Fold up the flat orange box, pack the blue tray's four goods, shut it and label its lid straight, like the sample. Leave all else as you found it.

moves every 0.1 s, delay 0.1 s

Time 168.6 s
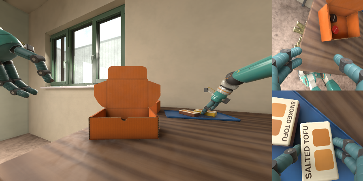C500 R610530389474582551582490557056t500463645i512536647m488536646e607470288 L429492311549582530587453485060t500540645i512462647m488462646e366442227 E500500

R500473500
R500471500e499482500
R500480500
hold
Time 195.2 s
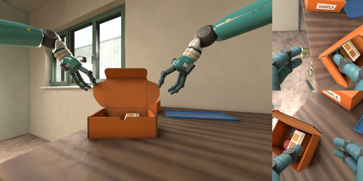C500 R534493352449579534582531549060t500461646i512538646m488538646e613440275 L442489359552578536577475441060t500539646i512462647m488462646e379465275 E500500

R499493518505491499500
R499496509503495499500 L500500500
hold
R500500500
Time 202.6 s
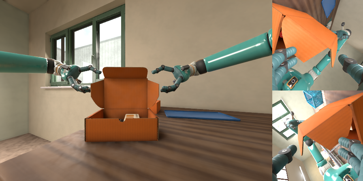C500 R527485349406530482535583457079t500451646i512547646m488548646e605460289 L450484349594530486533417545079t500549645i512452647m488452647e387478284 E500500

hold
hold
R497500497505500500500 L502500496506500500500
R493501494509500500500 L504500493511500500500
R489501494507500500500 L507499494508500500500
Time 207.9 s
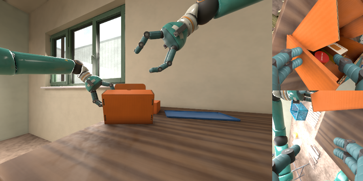C500 R506471322424564507564575513063t500458645i512538647m488538646e610430272 L467508364571570503570429501059t500539646i512463646m488462646e400478293 E500500

R458504497t500501500i500501500m500501500 L550512500t500501500i500499501
R469502498m500503500 L549511500i500499501
R481501499i500505500 L545511500
R491501499 L536509499t500499500i500501500
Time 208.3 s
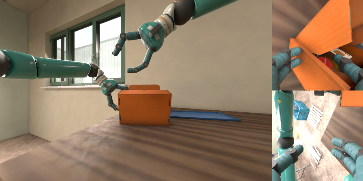C500 R489473320423564507564576513056t500463645i512536647m488536646e598426279 L486512365570571503571430501062t500540646i512461647m488460647e410480298 E500500

L525507499m500501500
L514506499t500495499i500504499m500505500
L508506499t500494499i500504499m500507500
Lm500508500
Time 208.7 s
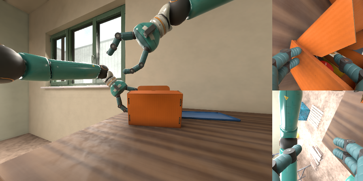C500 R487473320423564507564576513059t500461645i512538646m488537646e597426280 L496514365570571503571430501062t500539645i512462647m488457646e417480300 E500500

Lt500497500i500503500m500507500
hold
Lm500506500
R501499501 Lt500500501i500501500m500505500
R502499501 Lt500501500i500500501m500504500
L505505498501501499500i500499500
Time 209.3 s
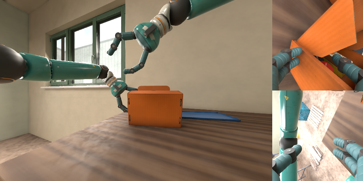C500 R487473320423564507564576513059t500461645i512538646m488537646e597426280 L496514365570571503571430502060t500537645i512463646m488457646e417480300 E500500

Lt500501500m500504500
hold
Lt500498501i500502500m500505501
R504500502499500499500t500508500i500492500m500492500 Lt500495500i500504500m500508500
R511500506498501496500t500503500i500498500m500498500
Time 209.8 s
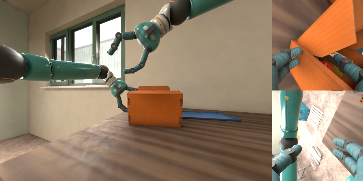C500 R487473320423564507564576512059t500461645i512537646m488537646e597426280 L496514365570571502571430501061t500538645i512462646m488457646e417480300 E500500

R523501512497502493500t500510498i500492499m500492499 Lt500497500m500507501
R535501518496504489500t500505500i500495500m500495500e503494493 Li500502500m500506500
R542502523495504486500t500504500e501492493 Lt500501500i500501500m500505500
R544501524495504485500t500503501i500496501m500496501 Lm500504500
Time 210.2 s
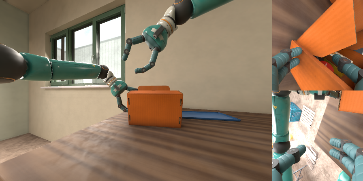C500 R499473326432573507574567506043t500470645i512530646m488530646e598424278 L496514365570571502571430501059t500536645i512463646m488457646e417480300 E500500

R545502524495504485500t500504500i500497500m500498500 Lt500501500i500499500
R545503523495505485500t500513497i500490498m500490498 Lt500501500m500503500
R544502524495505485500t500503500i500497500m500497500 Lt500499500m500504500
R544502524495504485500t500498501i500500501m500500501e488496505 Lt500498500i500502500m500506501
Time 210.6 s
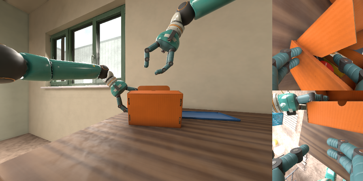C500 R516474335448585504585552497033t500475645i512526646m488526646e597423278 L496514365570571502571430501061t500538645i512462646m488457646e417480300 E500500

R544503524495504485500i500503501m500503501e485497507 Lt500496500i500504500m500508501
R544502524495505485500e484499509 Lm500507501
R543504524495505485500
R540506524495504486500 Lt500499500i500502500m500505500
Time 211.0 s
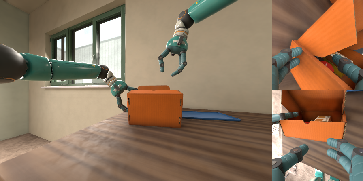C500 R538475347471596499595529487035t500474646i512525647m488525647e592422281 L496514365570572502572430501059t500537645i512463646m488458646e417480300 E500500

R532515525496503489500 Li500501500
R519525525498502493500 Lt500501500i500499500m500504500
R509530522 Lm500503500
R503525516 Lt500501500
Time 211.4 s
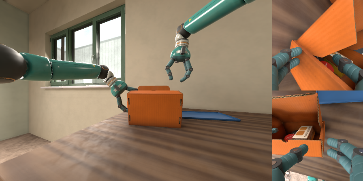C500 R549482356483599495597515482035t500473646i512526647m488526647e584428288 L496514365570572502572430501060t500537645i512463646m488458646e417480300 E500500

R501515510
Lt500498501i500502500m500505501
R500501501500500499500 Lt500496500i500504499m500508500
Li500504500
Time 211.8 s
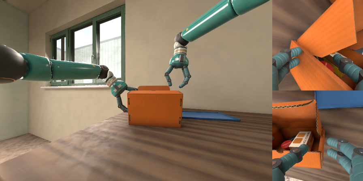C500 R550489360484599495597515482035t500473646i512526647m488526647e582433292 L496514365570571502571430501061t500538645i512462646m488457646e417480300 E500500

Lm500507500
R501504500499500500500 Lt500499500i500501500m500505500
R501509499497500500500 Lt500501500
R500515498495500500500 Li500499500m500504500
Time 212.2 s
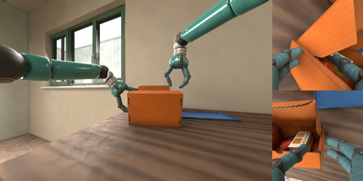C500 R550489360485599495597514482035t500473646i512526647m488526647e581433292 L496514365570571502571430501059t500536645i512463646m488458646e417480300 E500500

R499519497493500500500 Lt500501501m500503501
R499521496492500500500
R499522496492500500500 Lt500499500i500502500m500505500
R500520496493500500500 Lt500496500i500504500m500508500
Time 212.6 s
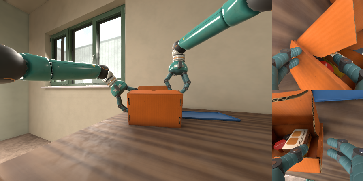C500 R549498358485598484597511481035t500473646i512526647m488526647e578438295 L496514365570571502571430501062t500539645i512462646m488457646e417480300 E500500

R500518495494500500500 Lm500509500
R500516495495500501500 Lm500507500
R499515494495500501500e497508504 Li500502500
R499515494494500501500e494507503 Lt500499500i500501500m500505500
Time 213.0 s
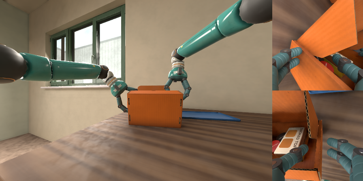C500 R549505356485596475597510480035t500473646i512526647m488526647e577444298 L496514365570571502571430501059t500537645i512463646m488457646e417480300 E500500

R499514494495500501500e496507504 Lt500501500
R500513495496500501500e500509503 Li500500501m500504500
R500513495496500501500 Lt500501500
R500508497497500501500
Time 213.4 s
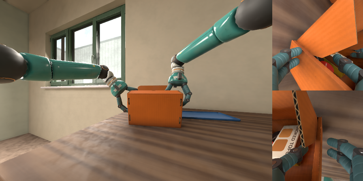C500 R549511353483593468597510479035t500473646i512526647m488526647e575447299 L496514365570571502571430501061t500538645i512462646m488457646e417480300 E500500

Lt500499500i500501500m500505501
Lt500497500i500503499m500506501
R501500500 Lt500496500i500504499
Rt500505500i500495500m500495500
Lt500499500i500502500
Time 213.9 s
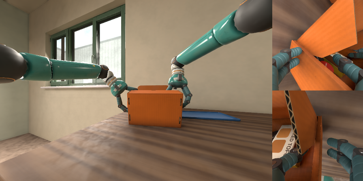C500 R548512352483593466597510479035t500473646i512526647m488526647e575449300 L496514365570571502571430501060t500537645i512463646m488457646e417480300 E500500

Rt500505500i500495500m500495500 Li500501500m500505500
Rt500505500i500495500m500495500 Lt500501500i500500501m500504500
Rt500505500i500495500m500495500 Lt500501500
Rt500505500i500495500m500495500 Lt500501500m500503500
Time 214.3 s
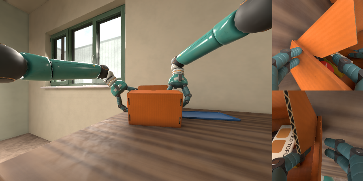C500 R548512352483593466597510479024t500479646i512520647m488520647e575449300 L496514365570572502572430501060t500537645i512463646m488457646e417480300 E500500

Rt500505500i500495500m500495500
Rt500505500i500495500m500495500 Lt500499500i500502499m500505500
Rt500505500i500495500m500495500 Lt500497500i500503499m500507500
Rt500505500i500495500m500495500 Lt500496500i500504499
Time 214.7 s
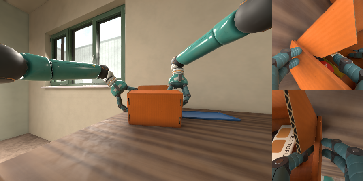C500 R548512352483593466597510479012t500486646i512514647m488514647e575449300 L496514365570571502571430501061t500538645i512462647m488457646e417480300 E500500

Rt500505500i500499500m500498500
Rt500505497i500495498m500496498 Lt500498500i500502500m500506501
Rt500511494i500491496m500491496 Lt500500501i500501500m500505501
Rt500516491i500487494m500487494 Lt500501500m500504501
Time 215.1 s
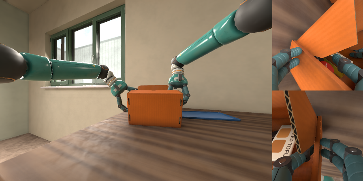C500 R549512352483593466597510479006t500489646i512512647m488512647e575449300 L496514365570572502572430501059t500536645i512463646m488457646e417480300 E500500

Rt500515493m500488495 Lt500501500i500499500
Rm500488495 Lt500501500m500503500
Li500501500m500504500
Lt500497500i500503500m500506500
Lt500496500i500504500m500508501
Lm500507501
hold
Lt500499500i500502500m500506500
Lt500501500i500501500m500505500
Li500501500m500504500
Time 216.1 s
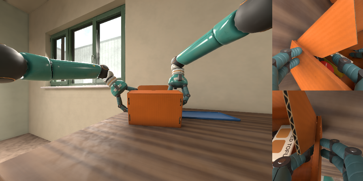C500 R548512352483593466597510479005t500489645i512511646m488511646e575449300 L496514365570572502572430501060t500537645i512463646m488457646e417480300 E500500

Lt500501500i500499500
Lm500503500
Li500501500m500504500
Lt500498500i500503500m500506501
Lt500496500i500504500m500507501
L504504499
L502502500
L501501501t500500501i500501500m500505500
L499500502t500501500m500504500
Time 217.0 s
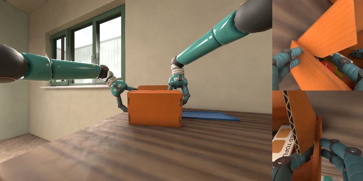C500 R548512352483593466597510479005t500489645i512511646m488511646e575449300 L496513365570572502572430501058t500536645i512463646m488458646e417480300 E500500

L497498503t500502500i500499500
L495495504m500503500
L494492504t500499500i500501500m500503500
L493491504t500502500i500499500
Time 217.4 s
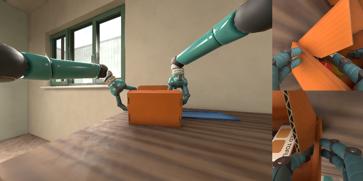C500 R548512352483593466597510479005t500489645i512511646m488511646e575449300 L495512366570571502571430500059t500537645i512463646m488460646e417480300 E500500

L492491504
L494494503
L498498501
hold
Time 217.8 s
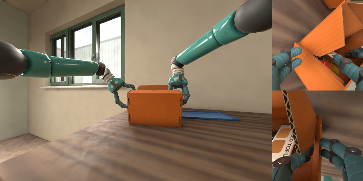C500 R548512352483593466597510479005t500489645i512511646m488511646e575449300 L492509368571571503571429500060t500539645i512462646m488461646e417478301 E500500

L500500500
L497498501
L495495501
L489493502
L481493504
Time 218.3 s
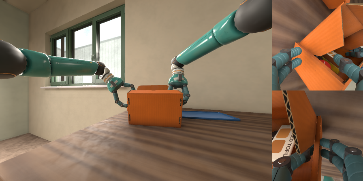C500 R548512352483593466597510479005t500489645i512511646m488511646e575449300 L491508368571571503571429500060t500539645i512462646m488461646e416477300 E500500

L475493505
L473493505
L469495505
L463496506
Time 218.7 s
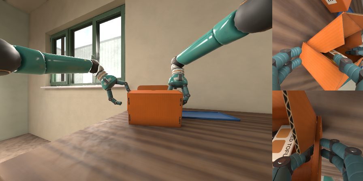C500 R549512352483593466597510479005t500489645i512511646m488511646e575449300 L481505370571571503571429500060t500539645i512462646m488462646e413476299 E500500

L459498507
L457498508
L464498507
L476499504
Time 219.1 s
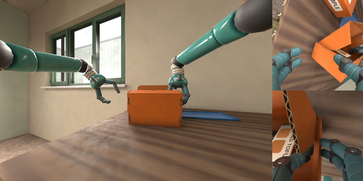C500 R549512352483593466597510479005t500489645i512511646m488511646e575449300 L464503373571570503570429500060t500539645i512462646m488462646e410474298 E500500

L488500502
L496500501
hold
hold
